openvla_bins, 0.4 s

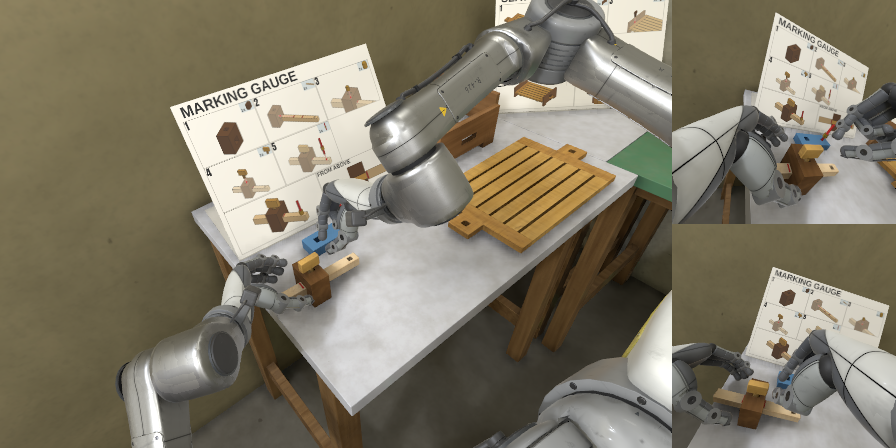R -13 25 676, -31 70 65, -43 -71 56, 3, tips 16 37 133, 17 65 134, 7 47 79, -11 43 70. L -73 95 696, 71 2 70, 60 50 -62, 70, tips 12 -8 134, 25 -94 135, 7 -94 135, -11 -96 131. Camera 584, -8 -74 -67

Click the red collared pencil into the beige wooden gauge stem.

169 104 172 98 119 168 28 127 119 130 127 136 130 129 128 129 128 128 130 106 124 125 111 121 155 99 130 118 129 128 139 128 128 139 128 128 139 128
